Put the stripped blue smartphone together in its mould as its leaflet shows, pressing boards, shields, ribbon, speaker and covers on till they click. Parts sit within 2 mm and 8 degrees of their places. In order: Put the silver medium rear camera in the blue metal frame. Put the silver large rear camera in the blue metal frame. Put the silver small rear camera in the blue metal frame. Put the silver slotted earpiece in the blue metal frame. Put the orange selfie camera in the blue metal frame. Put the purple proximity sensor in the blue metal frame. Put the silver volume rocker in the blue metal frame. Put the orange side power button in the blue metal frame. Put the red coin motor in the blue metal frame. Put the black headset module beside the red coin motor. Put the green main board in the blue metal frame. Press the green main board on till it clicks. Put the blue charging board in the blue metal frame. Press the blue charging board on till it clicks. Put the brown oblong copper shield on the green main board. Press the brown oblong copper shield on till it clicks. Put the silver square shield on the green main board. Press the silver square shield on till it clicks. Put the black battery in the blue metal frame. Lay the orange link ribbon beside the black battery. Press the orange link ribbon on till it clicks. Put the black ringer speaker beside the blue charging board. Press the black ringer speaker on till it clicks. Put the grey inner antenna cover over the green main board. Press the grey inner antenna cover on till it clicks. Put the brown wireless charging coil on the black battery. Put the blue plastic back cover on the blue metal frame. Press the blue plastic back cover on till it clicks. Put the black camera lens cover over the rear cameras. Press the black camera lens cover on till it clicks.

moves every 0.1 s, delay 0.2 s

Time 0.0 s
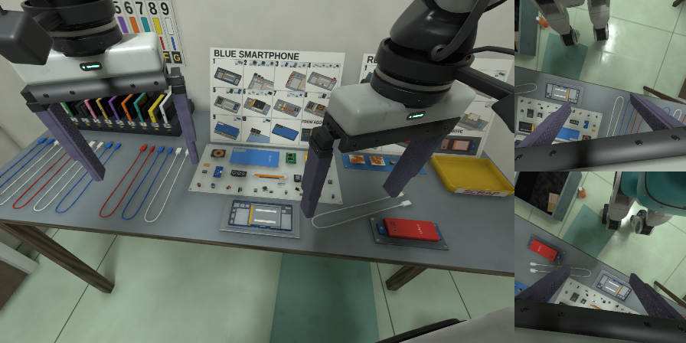C547 R534571302500600500404500474128e603485278 L458565313500600500404500474128e401500264

hold
B504500498
B515500493
B530500487
B543499481
B552499477
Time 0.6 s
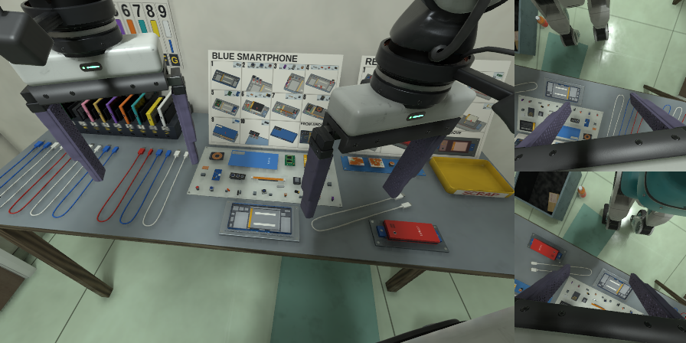C546 R534571302499600501404500474128e603485279 L458565314500600501404500474128e401500264

B558499474
L501500500 B559499473
B556498475
B549498478
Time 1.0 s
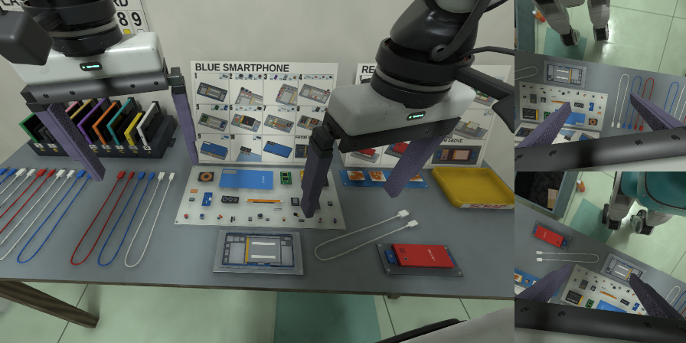C547 R534571302500600500404500474128e603485278 L458565313500600500404500474128e402500264

B538499483
B525500488
L499499498 B510500495
hold
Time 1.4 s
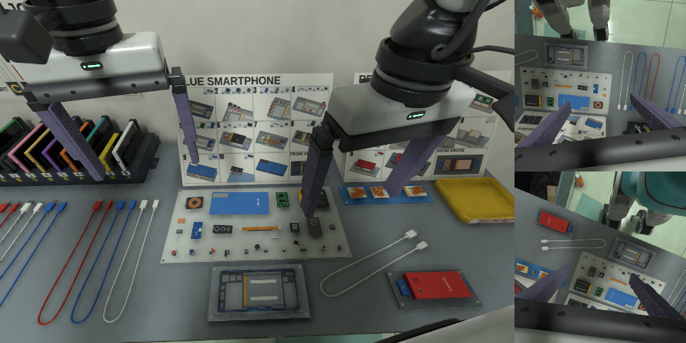C547 R534571302500600500404500474128e603484278 L458565313500600500404500474128e402500263

hold
hold
hold
hold
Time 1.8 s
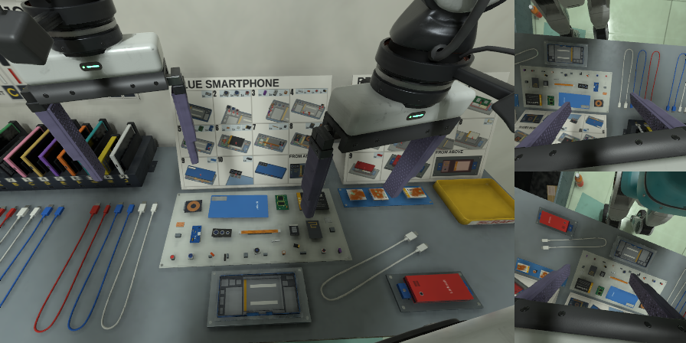C546 R534571302500600500404500474128e603485278 L458565314500600500404500474128e401500264

hold
hold
Re497495496
Re493489491
R501500500e492487489 L500501500500500500460
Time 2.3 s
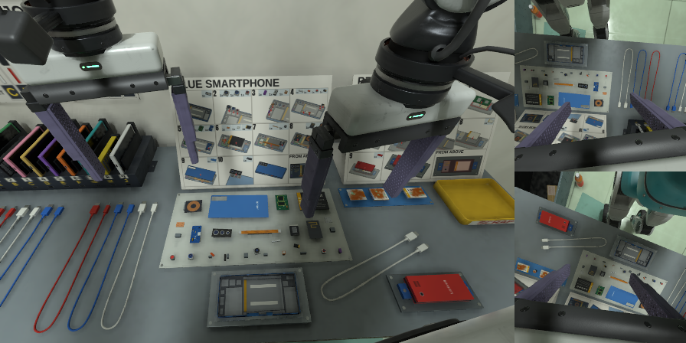C547 R534571302500600500404500474128e603485278 L458565313500600500404500474128e401500264

R509500500e500492486 L501508497500502500460
R520500501e514502484 L503519494500503500460
R532500501e528515483 L504531492500504500500
R542500502e538525481 L504539492500504500460
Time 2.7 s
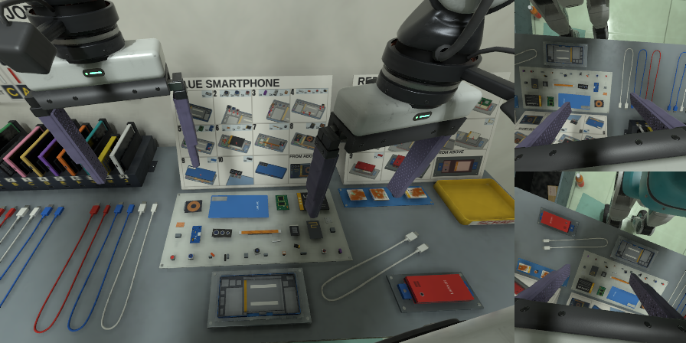C547 R538571302499600500403499474128e604481272 L458569312500600500403500476122e401501264

R549500502 L504545492500504500460
R552499502 L504548492500504500460
R551500502 L504548492500504500460
R548500502e529545481 L503544493500504500469e500517508
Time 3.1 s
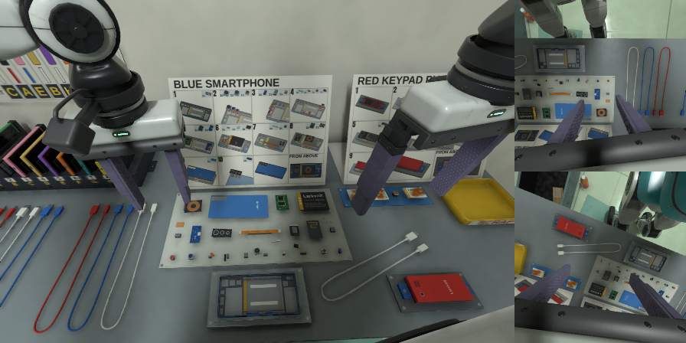C547 R558571303498600500404498474128e622497262 L460588309500600500402500482048e399509267

R545500502e520533478 L502542494500504500500e501515507
R545500502e510512470 L502542495500504500500e502517508
R546500501e505502465 L503542495500504500500
R550499501 L502541495500504500500
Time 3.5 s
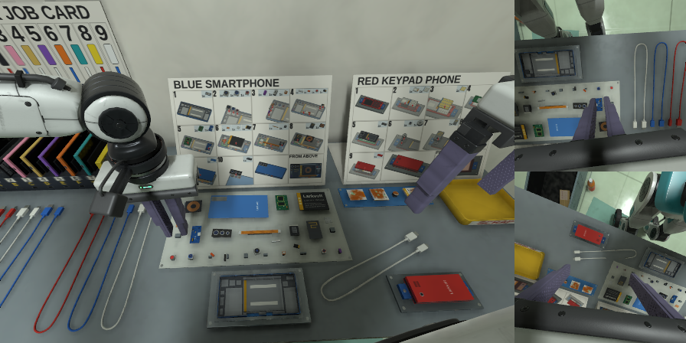C547 R577572304498600500404498473128e632512252 L461607306500600500401500488017e399517271

R553500502 L502539497500504499500
R551500502 L501530499501504499500
R545499501 L500520499501504500500
R534499500e500503489 L500510499
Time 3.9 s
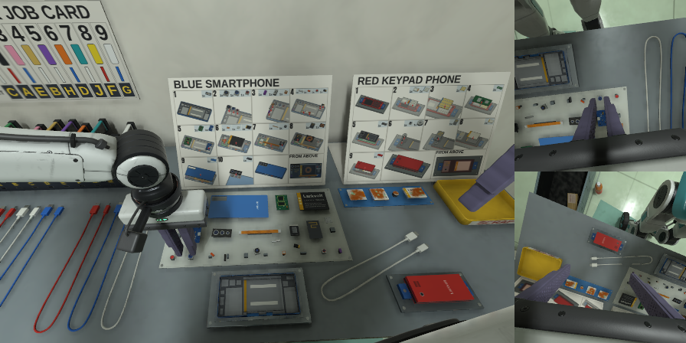C547 R599572305498600500404498473128e632511238 L462624305500600500400500494017e400526274

R523500500e505516498
R511500501e505515502
R504500501e502506502
hold
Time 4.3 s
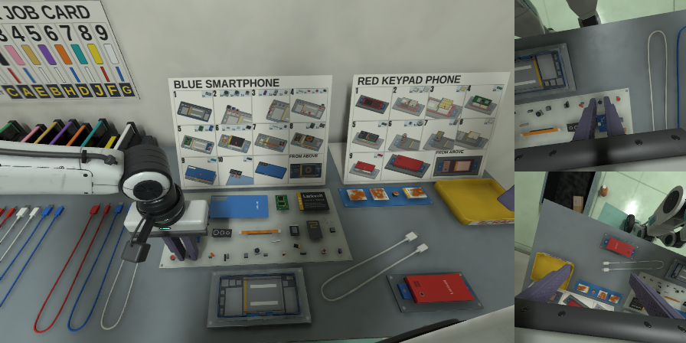C547 R609571306499600500404499473128e633515235 L462626304500600500400500496017e400527274

hold
L501502500500498500500
L502504500500496500500
L502505500500497500500
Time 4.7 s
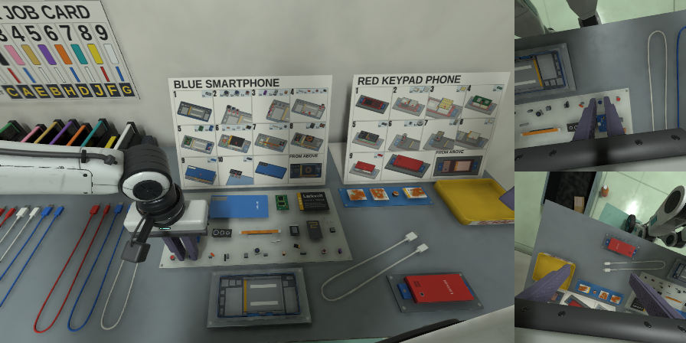C547 R609571306500600500404500474128e634515235 L462626305500600500400500495017e401527274

L500504500
L500504500
L500504500
L500504500
